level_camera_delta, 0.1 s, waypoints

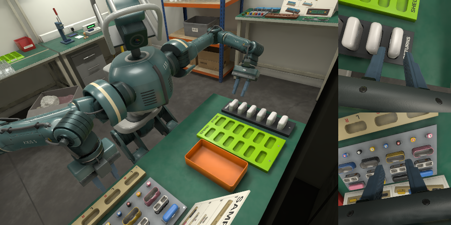R -239 461 290, 0 100 0, 68 0 74, 36. L 249 562 766, -40 79 -46, -74 1 68, 32. Base. Camera 643, -10 63 77, 99 15 0

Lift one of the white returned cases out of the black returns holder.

R527517512516519483500 L500500500500502499500 B500499500
